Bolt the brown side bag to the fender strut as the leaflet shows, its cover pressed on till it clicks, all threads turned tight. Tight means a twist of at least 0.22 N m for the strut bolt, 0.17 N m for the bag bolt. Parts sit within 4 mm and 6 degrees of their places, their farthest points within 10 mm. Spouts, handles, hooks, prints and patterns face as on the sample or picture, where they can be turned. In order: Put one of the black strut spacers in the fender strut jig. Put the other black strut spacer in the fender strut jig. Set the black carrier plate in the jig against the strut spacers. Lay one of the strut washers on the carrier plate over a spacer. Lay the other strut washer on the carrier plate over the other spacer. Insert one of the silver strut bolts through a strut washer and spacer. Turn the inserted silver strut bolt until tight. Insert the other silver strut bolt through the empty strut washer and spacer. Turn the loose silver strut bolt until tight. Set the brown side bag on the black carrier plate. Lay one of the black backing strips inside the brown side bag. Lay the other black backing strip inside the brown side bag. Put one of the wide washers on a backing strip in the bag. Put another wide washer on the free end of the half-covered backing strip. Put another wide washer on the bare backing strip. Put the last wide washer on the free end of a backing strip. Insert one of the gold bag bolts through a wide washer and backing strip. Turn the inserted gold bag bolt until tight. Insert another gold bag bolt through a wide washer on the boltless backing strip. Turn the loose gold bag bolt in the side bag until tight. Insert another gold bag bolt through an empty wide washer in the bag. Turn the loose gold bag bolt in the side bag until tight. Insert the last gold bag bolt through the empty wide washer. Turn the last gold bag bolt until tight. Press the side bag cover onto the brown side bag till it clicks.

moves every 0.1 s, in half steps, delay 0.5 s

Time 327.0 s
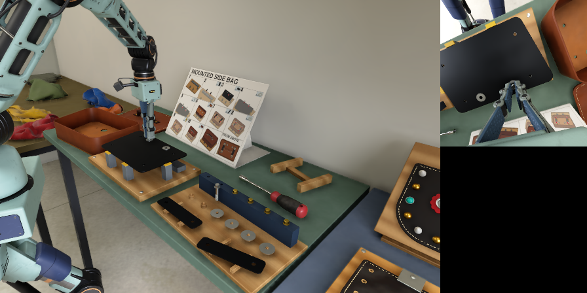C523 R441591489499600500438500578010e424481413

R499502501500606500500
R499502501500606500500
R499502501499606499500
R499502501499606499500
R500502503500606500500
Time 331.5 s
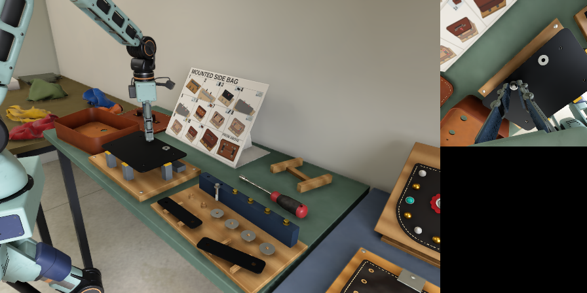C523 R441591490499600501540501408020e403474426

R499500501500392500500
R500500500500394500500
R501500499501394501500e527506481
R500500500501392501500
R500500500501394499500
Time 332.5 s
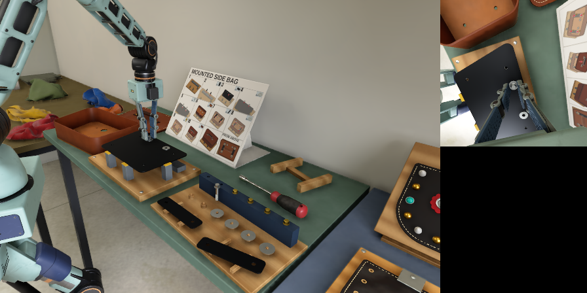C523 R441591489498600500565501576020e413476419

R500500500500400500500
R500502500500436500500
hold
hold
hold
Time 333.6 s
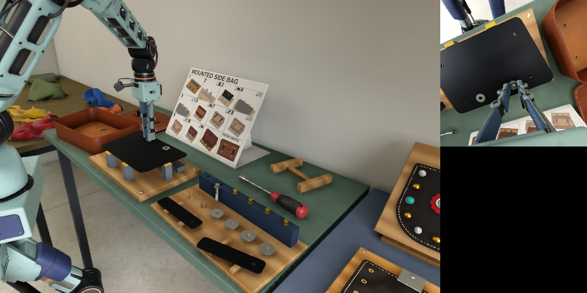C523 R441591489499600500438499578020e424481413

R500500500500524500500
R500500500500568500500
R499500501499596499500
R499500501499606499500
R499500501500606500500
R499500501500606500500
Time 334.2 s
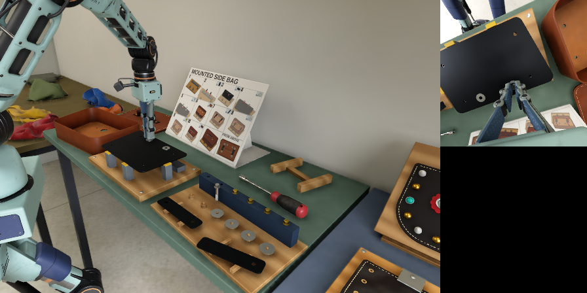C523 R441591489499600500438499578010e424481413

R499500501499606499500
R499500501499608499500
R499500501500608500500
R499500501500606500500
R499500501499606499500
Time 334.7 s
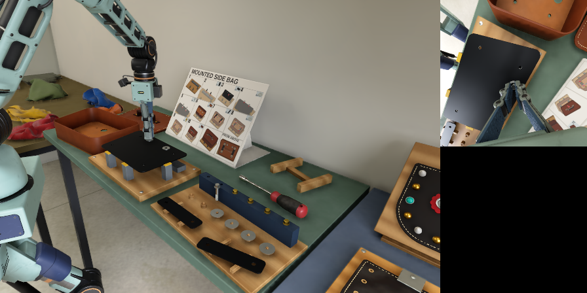C523 R441591489499600500506500600010e417478417

R499500501499606499500
R500500503500606500500
R500500503500606500500
R500500503500606500500
R501500501500606500500
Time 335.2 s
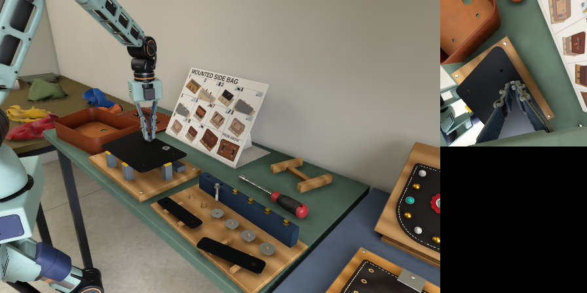C523 R441591489499600500592501539010e410475421

R501500501499606499500
R501500501499606499500
R501500501501606499500
R500500500501608499500
R501500501499608499500e492500506
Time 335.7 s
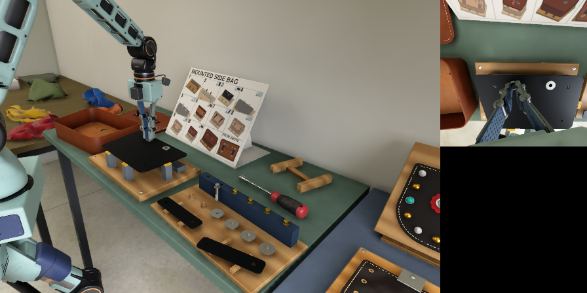C523 R441591489499600499582501443010e405474425

R501500501499608499500
R500500500500606500500
R500500500500606500500
R500500500499606499500
R500500500499606499500
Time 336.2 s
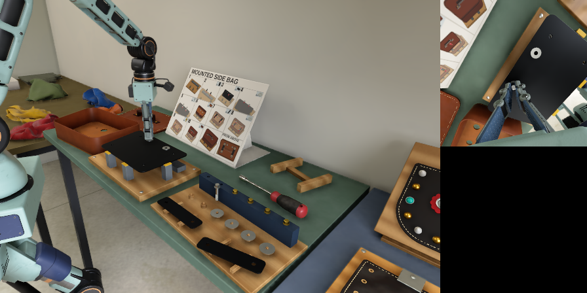C523 R441591489499600500496500400010e401474428

R500500500500582500500
R500500500500540500500
hold
hold
R500500500500500500510
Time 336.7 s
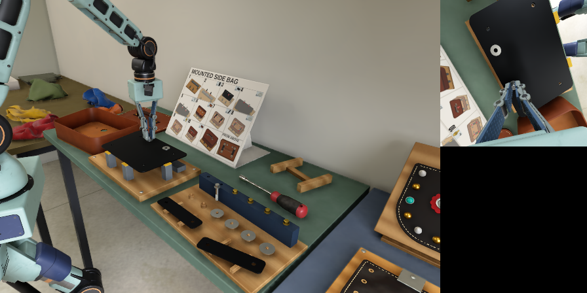C523 R441591489499600500413499451010e398474430

hold
hold
hold
R500500500500492500500
R500500500500456500500
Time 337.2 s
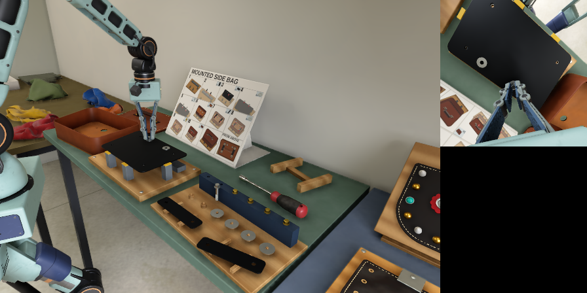C523 R441591489499600500401499485010e396474431

R500500500501416499500
R500500500501396499500
R500500500501392501500
R500500500501392501500
R500500500500394500500
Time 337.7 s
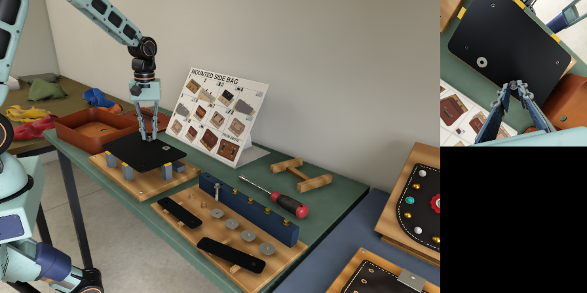C523 R441591489499600500401499483020e397474431

R500500500500394500500
R500500500501394501500
R501500499501392501500
R500500500501392501500
R500500500501394499500
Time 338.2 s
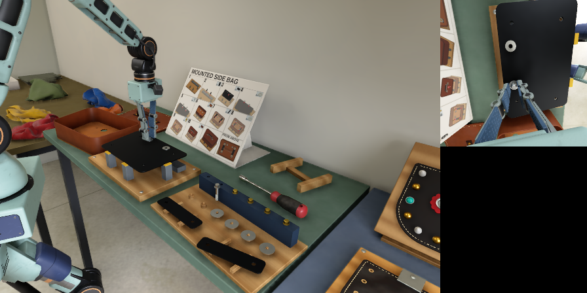C523 R441591490499600501453500412020e400474429

R500500500501396499500
R500498500501392501500
R500500500501392501500
R500500500500394500500
R499500501500394500500
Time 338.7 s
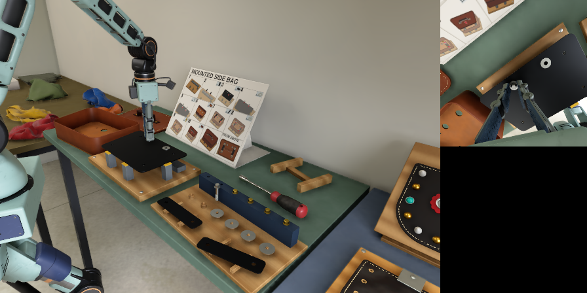C523 R441591489498600500550501413020e404474426

R500500500501394501500e527506484
R501500499501394501500
R501500499503392500500
R499500501503392500500
R500500500500396500500
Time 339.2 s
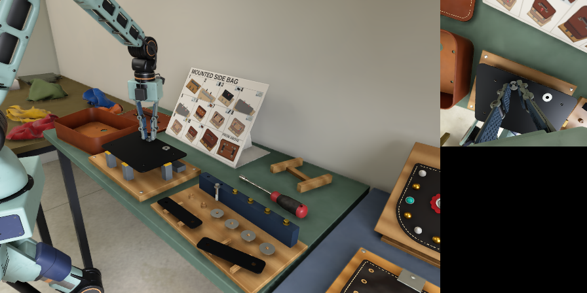C523 R441591489498600500600502495020e408475423

R500502500500394500500
R500502500501394501500
R499500499501394501500
R500500500503394500500
R500500500503402500500
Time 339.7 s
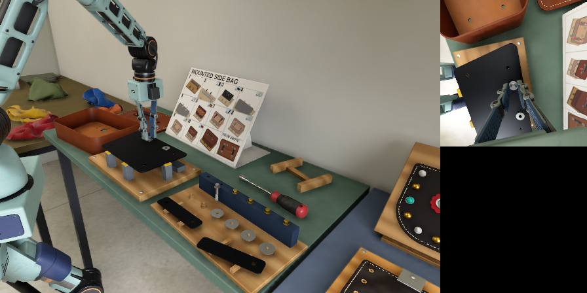C523 R441591489498600500557501582020e414477419

R500500500500438500500
hold
R499500501500498500500
R500500500
R501500499500500500480
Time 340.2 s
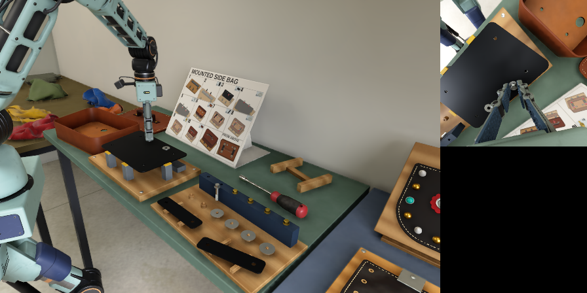C523 R441591489498600500462500592020e422480415

hold
R500500500
hold
hold
hold
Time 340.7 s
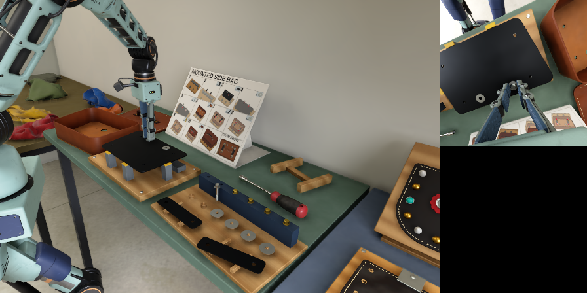C523 R441591489499600500438499578020e424481413

R500500500500508500500
R500500500500546500500
R500502500500586500500
R500504500499604499500
R500504500499608499500
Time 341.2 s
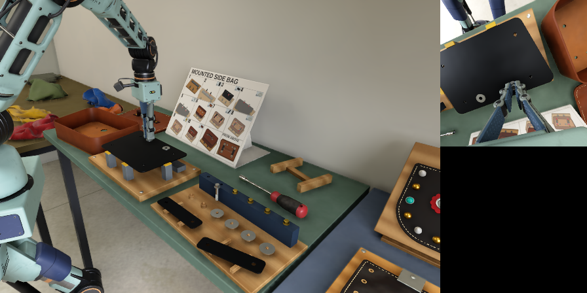C523 R441591489499600499438500578010e424481413

R500506500499610499500
R500508500499608499500
R500508500499608499500
R500510500497610500500
R500512500497610500500
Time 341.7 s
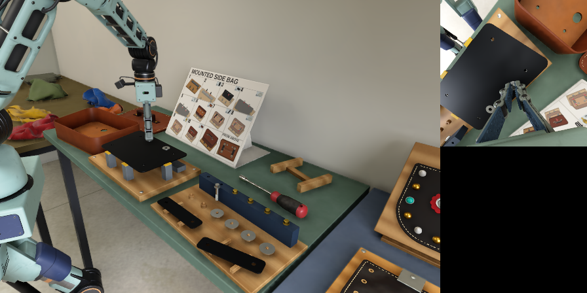C523 R441591489498600500486500599009e420479416

R500512500499610499500
R500514500499610499500
R500514500497608500500
R500514500497608500500
R500514500499608499500
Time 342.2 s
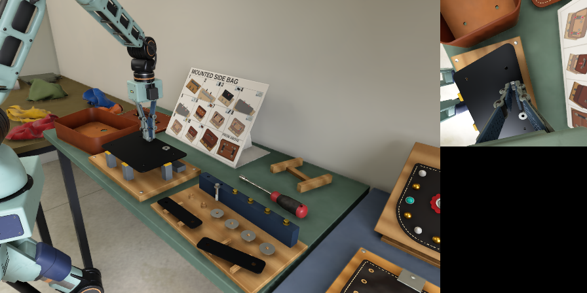C523 R441591489499600500578501563009e412476421

R500514500499608499500
R500514500500608500500
R500514500499610501500
R500514500497610500500
R500514500499608499500e494504511
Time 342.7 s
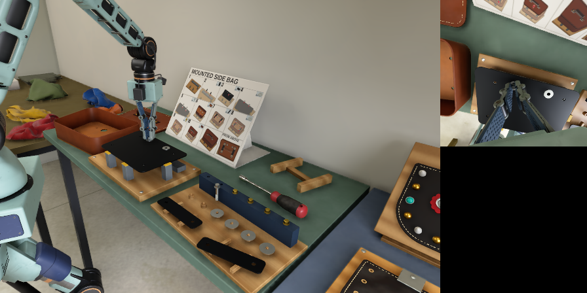C523 R441591489499600499594501465009e406475425

R500514500499610499500
R500514500499608499500
R500514500499608499500
R500514500499610499500
R500514500499608501500
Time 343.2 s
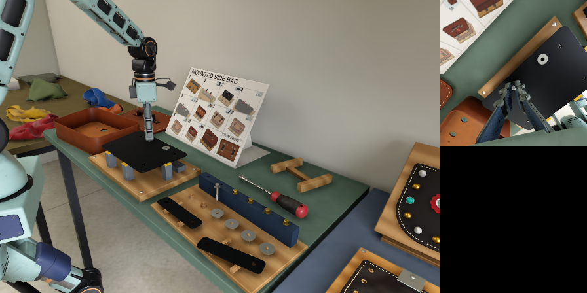C523 R441592489499600499519500402009e402474428

R500514500499608501500
R500514500499610499500
R500514500499608499500
R500512500497602500500
R500506500497562500500
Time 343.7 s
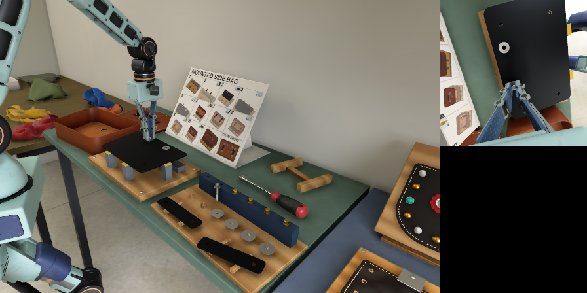C523 R441592489499600500425499433009e398474431

R500500500497520500500
R500498500
R500498500500500500500
hold
hold
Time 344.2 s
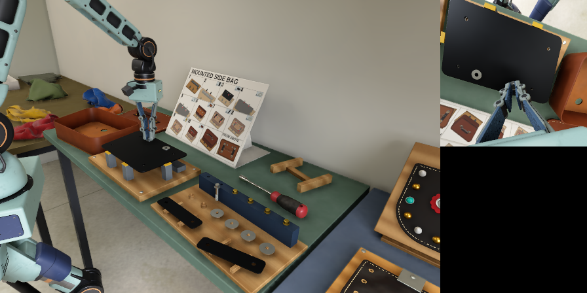C523 R441592489498600500404498528009e394474433

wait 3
R501496499
hold
hold
R501496499500500500510
hold
hold
R499502501
R499502501501492499500
R499502501501476499500
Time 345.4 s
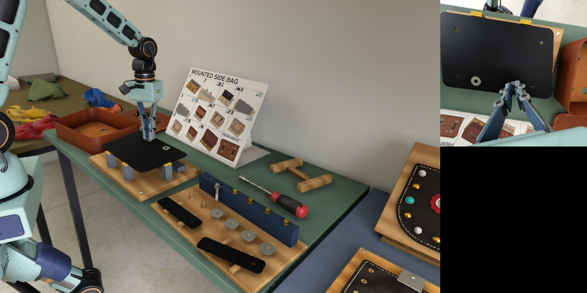C523 R441592489498600499407499537009e394474434

R499500499501450499500
R499500499501420499500
R501500499500398500500
R500500500500394500500
R500502500500394500500
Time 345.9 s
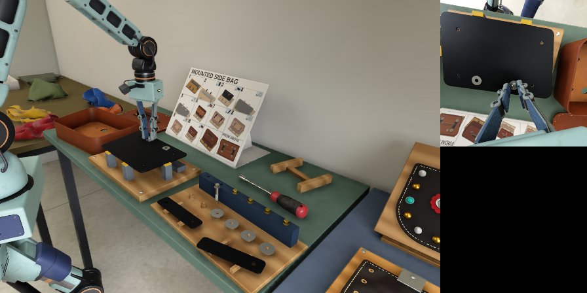C523 R441591489498600500407499536020e394474433

R500500500500392500500
R500500500500390500500
R500500500500390500500
R500500500500392500500
R500500500499392501500
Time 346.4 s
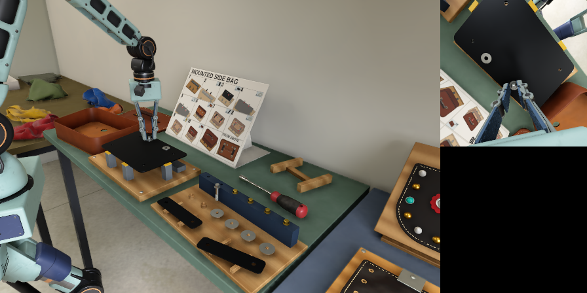C523 R441591489500600500405500470020e396473431

R500500500499392501500
R500500500500390500500
R500500500500392500500
R500500500500392500500
R500502500501392501500
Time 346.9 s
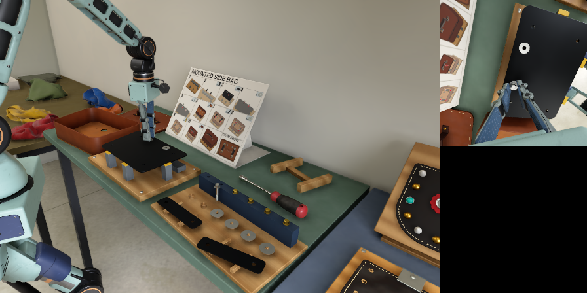C523 R441591489500600501486501401020e400473428

R500500500500392500500
R500500500500394500500
R500500500500394500500
R500500500500392500500e525506486
R499500499500392500500
